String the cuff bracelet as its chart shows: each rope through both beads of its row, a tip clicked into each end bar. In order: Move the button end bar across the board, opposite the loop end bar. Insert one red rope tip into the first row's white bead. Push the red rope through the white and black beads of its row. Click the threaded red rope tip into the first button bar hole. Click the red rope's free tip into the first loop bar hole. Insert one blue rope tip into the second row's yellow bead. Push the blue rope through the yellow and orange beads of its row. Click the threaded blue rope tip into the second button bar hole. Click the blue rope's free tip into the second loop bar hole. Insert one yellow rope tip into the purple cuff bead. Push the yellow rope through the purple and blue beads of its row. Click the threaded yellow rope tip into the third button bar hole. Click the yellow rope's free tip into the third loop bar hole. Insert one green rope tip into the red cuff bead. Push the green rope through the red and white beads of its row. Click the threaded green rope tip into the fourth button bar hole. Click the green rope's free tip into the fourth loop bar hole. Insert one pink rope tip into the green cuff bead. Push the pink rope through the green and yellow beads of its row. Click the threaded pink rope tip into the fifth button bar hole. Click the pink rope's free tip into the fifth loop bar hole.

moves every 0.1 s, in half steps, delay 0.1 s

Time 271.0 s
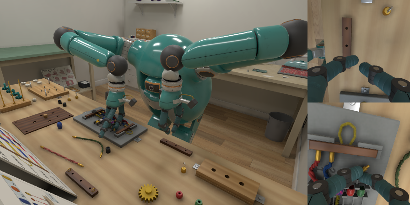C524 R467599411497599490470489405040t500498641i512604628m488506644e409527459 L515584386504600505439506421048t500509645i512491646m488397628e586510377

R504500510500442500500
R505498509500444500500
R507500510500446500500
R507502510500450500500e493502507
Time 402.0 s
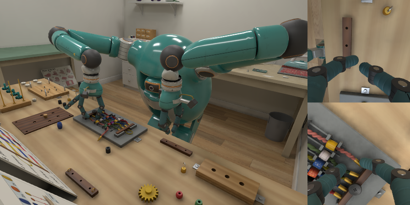C524 R437598431490599499401490494068t500471652i512509647m488604628e391528484 L515584386504600505439506421048t500509645i512491646m488397628e586510377

R513486496t500480501
R513470496t500478500
R510462499
R506472500
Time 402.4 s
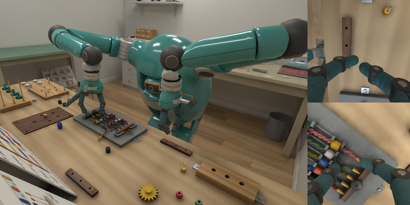C524 R438593430490599499401490494086t500454653i512509647m488604628e392526483 L515584386504600505439506421048t500509645i512491646m488397628e586510377

Rt500495499
hold
hold
Rt500486496i500499500
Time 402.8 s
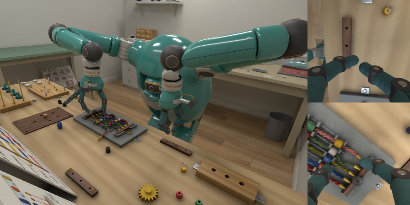C524 R438591430490599499401490494090t500449652i512509647m488604628e392525484 L515584386504600505439506421048t500509645i512491646m488397628e586510377

Rt500497496
Rt500523500
Rt500533501i500499500
Rt500532498
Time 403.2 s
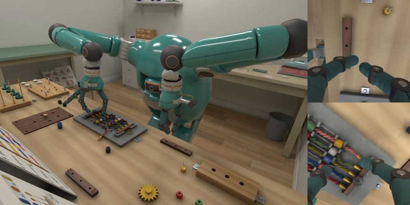C524 R438591430490599499401490494076t500463651i512508647m488604628e392525484 L515584386504600505439506421048t500509645i512491646m488397628e586510377

Rt500528495
hold
hold
hold
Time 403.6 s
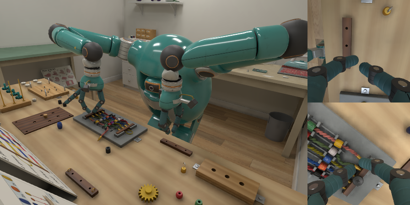C524 R438591430490599499401490494049t500489646i512508647m488604628e392525484 L515584386504600505439506421048t500509645i512491646m488397628e586510377

R497526497500506500500
R496550496501510501500e500516489
R497544497e500518489
R499524499e499514496
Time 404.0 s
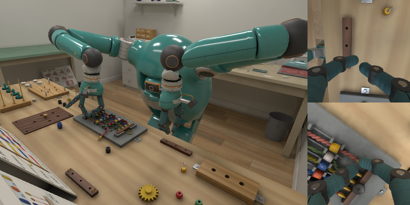C524 R438598429489599500401489498048t500491646i512508647m488604628e392528482 L515584386504600505439506421048t500509645i512491646m488397628e586509377

R499512499e499508499
R499506499
R497506497t500501499
R497508500t500503497
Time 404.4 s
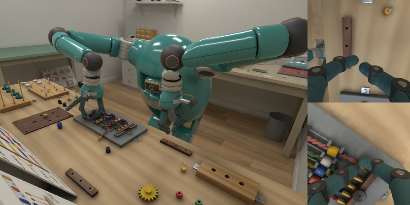C524 R438600429489599500401489498047t500492645i512508647m488604628e392529482 L515584386504600505439506421048t500509645i512491646m488397628e586509377

R497508500t500504496
Rt500503497
hold
Rt500501500i500502501
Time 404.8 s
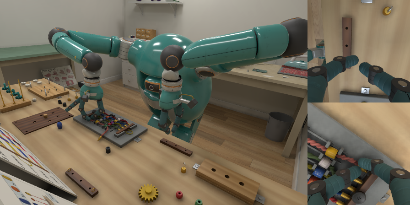C524 R438600429489599500401489499043t500495641i512507646m488604628e392529482 L515584386504600505439506421048t500509645i512491646m488397628e586509377

Rt500500502i500502502
Ri500503503
Ri500504503
Rt500501500
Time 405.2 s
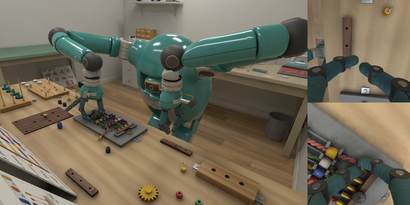C524 R438600429489599500401489499043t500495643i512507647m488604628e392529482 L515584386504600505439506421048t500509645i512491646m488397628e586509377

Rt500503498i500494495
Rt500507494
Rt500508494i500493495
Rt500509493i500490493
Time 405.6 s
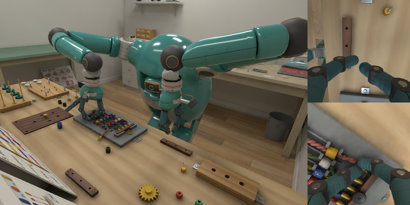C524 R438601429489599500401489498041t500497641i512507644m488604628e392529481 L515584386504600505439506421048t500509645i512491646m488397628e586509377

Rt500511492i500486492
Rt500513491i500483490
hold
hold
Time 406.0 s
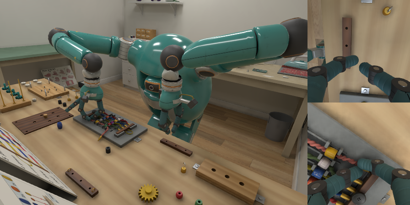C524 R437601429489599500401489498041t500497641i512506643m488604628e392529481 L515584386504600505439506421048t500509645i512491646m488397628e586509377

Rt500502501i500494500
Rt500506499i500491499
Rt500509496i500488499
Rt500512492i500486497
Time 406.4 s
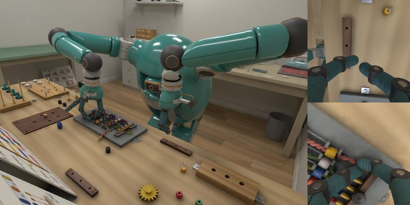C524 R437600429489599500401489498041t500496643i512505645m488604628e392529482 L515584386504600505439506421048t500509645i512491646m488397628e586509377

Rt500511493i500484494
Rt500511493i500483491
hold
Rt500510493i500495495
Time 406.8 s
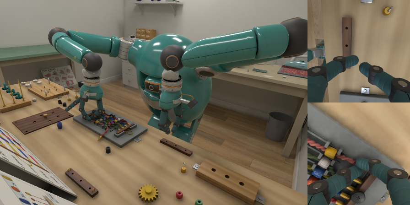C524 R437600429489599500401489499041t500496643i512504645m488604628e392529482 L515584386504600505439506421048t500509645i512491646m488397628e586509377

Rt500522484i500493494
Rt500524483
hold
Rt500520485i500487494
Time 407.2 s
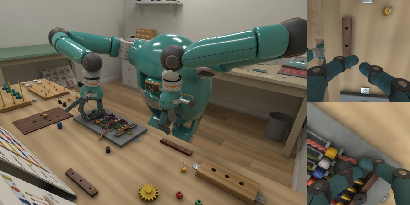C524 R438601429489599500401489498039t500500641i512509644m488604628e392529481 L515584386504600505439506421048t500509645i512491646m488397628e586509377

Ri500485494
hold
hold
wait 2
R501498501500498500500
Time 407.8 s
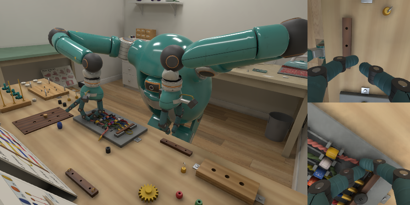C524 R438601429489599500401489498039t500500641i512509644m488604628e392529481 L515584386504600505439506421048t500509645i512491646m488397628e586509377

R506498500500496500500
R508496500500494500500
R508496500500494500500
hold
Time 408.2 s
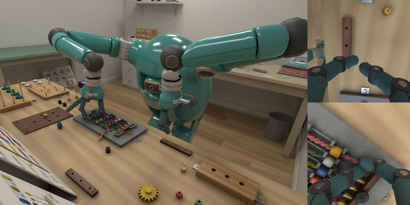C524 R439600429489599499401489495039t500501641i512509644m488604628e392529481 L515584386504600505439506421048t500509645i512491646m488397628e586509377

hold
hold
hold
R500500503497500497500
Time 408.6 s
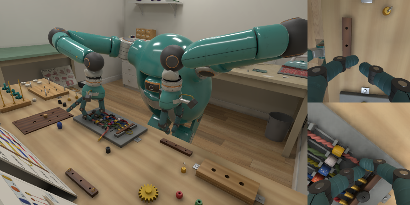C524 R439600429489599499401489494039t500501641i512509644m488604628e392529481 L515584386504600505439506421048t500509645i512491646m488397628e586509377

R500498506496500496500
R498498507
R496500504
R496502504
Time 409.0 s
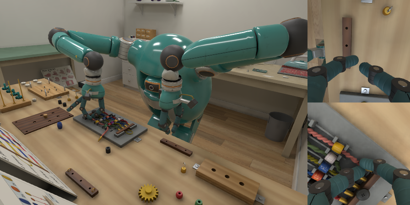C524 R439600430491600498401491494039t500501641i512509644m488604628e391529483 L515584386504600505439506421048t500509645i512491646m488397628e586509377

R494500503
R494500503
R493500501
R490500501
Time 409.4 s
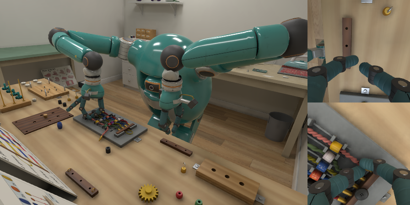C524 R438600430492600497401492494039t500500641i512509644m488604628e391529484 L515584386504600505439506421048t500509645i512491646m488397628e586509377

R489500502
R490500504
R489500505
R489500505
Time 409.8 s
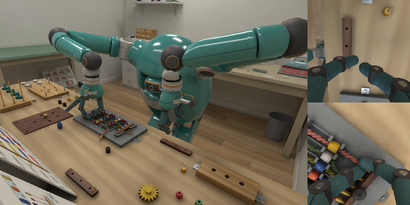C524 R438600431492600497401492494039t500500642i512508644m488604628e390529485 L515584386504600505439506421048t500509645i512491646m488397628e586509377

R490500507
R490500507
R490500507
hold
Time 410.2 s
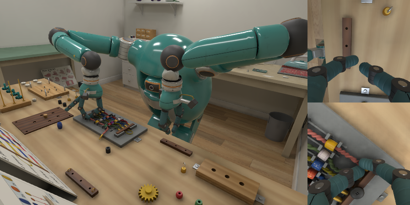C524 R437600431492600497401492494039t500500642i512508644m488604628e390529486 L515584386504600505439506421048t500509645i512491646m488397628e586509377

R490502504
hold
hold
R497500503
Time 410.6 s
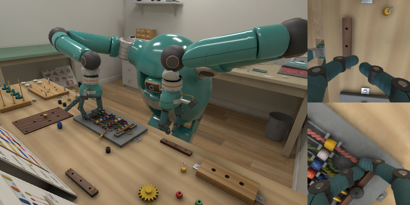C524 R437600431492600497401492494039t500500642i512508644m488604628e390529486 L515584386504600505439506421048t500509645i512491646m488397628e586509377

R501500501
R501500501
hold
hold
Rt500480509i500503500
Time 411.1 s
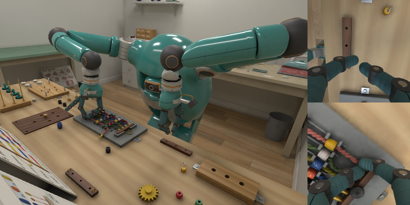C524 R437600431491600498401491494039t500500642i512508644m488604628e390529485 L515584386504600505439506421048t500509645i512491646m488397628e586509377

Rt500467511i500504500
Rt500462510i500506500
Rt500463506i500503500
Rt500472503i500499500
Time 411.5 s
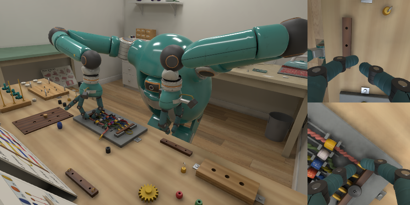C524 R436599431491600497401491495060t500481649i512512644m488604628e390529486 L515584386504600505439506421048t500509645i512491646m488397628e586509377

Rt500481501
R506514503501500499500
Ri500498500
Ri500499500
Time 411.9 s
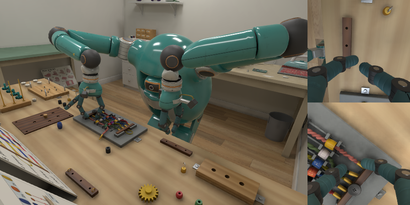C524 R437598431492600497400492495067t500473650i512511644m488604628e390529486 L515584386504600505439506421048t500509645i512491646m488397628e586509377

Rt500487502
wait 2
R504490502
R504470502
R509456497t500489501i500500501e506472500
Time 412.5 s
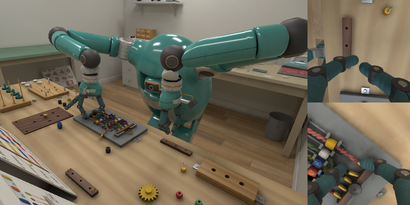C524 R437597431492600498400492495071t500468651i512510644m488604628e390527486 L515584386504600505439506421048t500509645i512491646m488397628e586509377

R513458496t500491500i500500502e509472495
R509474495
Ri500499501
R500500500
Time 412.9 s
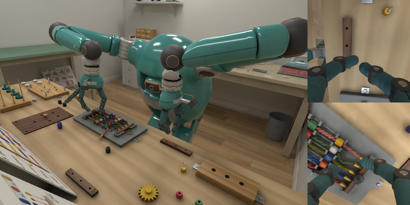C524 R438590431492600498400492495081t500459651i512510646m488604628e391524485 L515584386504600505439506421048t500509645i512491646m488397628e586509377

hold
hold
hold
Rt500523497i500513500m500490508
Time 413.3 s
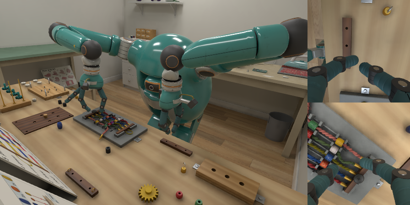C524 R438590431492600498400492495080t500459651i512510646m488604628e391524485 L515584386504600505439506421048t500509645i512491646m488397628e586509377

Rt500528495i500516502m500482513
Rt500526495i500523505m500483512
Ri500523503m500478512
Rt500506498i500524501m500477510
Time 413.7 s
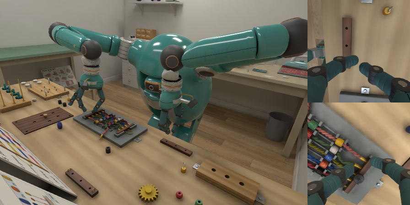C524 R438590431492600498400492495053t500488646i512532650m488584642e391524485 L515584386504600505439506421048t500509645i512491646m488397628e586509377

Rt500503499i500524499m500477509
Ri500524498m500476507
Ri500524496m500476505
Ri500524493m500475503
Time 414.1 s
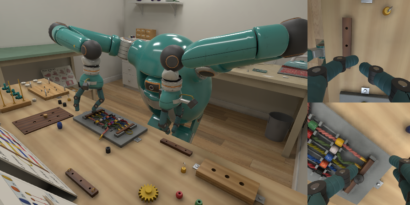C524 R438590431492600498400492495050t500491645i512561649m488555652e391524485 L515584386504600505439506421048t500509645i512491646m488397628e586509377

Ri500523491m500475501
Ri500523489m500476499
Ri500518491m500476497
R502502496500498500500i500513493m500479496
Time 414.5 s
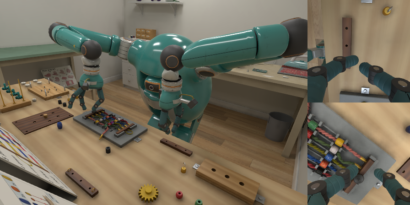C524 R438590431492600498400492495049t500491645i512589638m488525652e391524485 L515584386504600505439506421048t500509645i512491646m488397628e586509377

R518504475500488500500i500509494m500484495
R535506453501476501500i500508495m500490496
R543506440500470503500i500507495m500495497
R544506439500470503500i500506496
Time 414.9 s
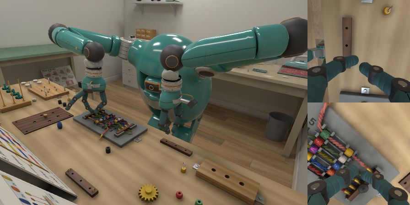C524 R445591422491600497403491480047t500491645i512600631m488509647e396525475 L515584386504600505439506421048t500509645i512491646m488397628e586509377

R543506440500472503500
R546506441501470501500e541504442
R546506441500470500500e543504446
R541504445499472501500e541504453
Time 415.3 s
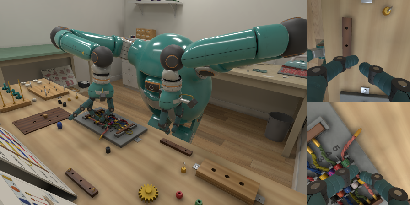C524 R454592409491600496410490458048t500491645i512604628m488508647e405527462 L515584386504600505439506421048t500509645i512491646m488397628e586509377

R524504467499484501500
hold
hold
R499500501500500500500
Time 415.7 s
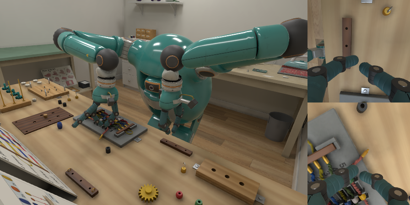C524 R457593405491599495413489452048t500491645i512604628m488508647e408527459 L515584386504600505439506421048t500509645i512491646m488397628e586509377

hold
R501502499500502500500
R503514494500514500500
R503528489500528500500
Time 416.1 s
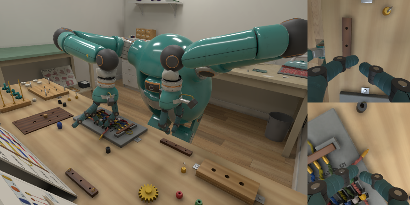C524 R458594404490599495411489456048t500491645i512604628m488508647e409528458 L515584386504600505439506421048t500509645i512491646m488397628e586509377

R502530490500526500500
R502524493500516500500
R503518497
R503514500500498500500
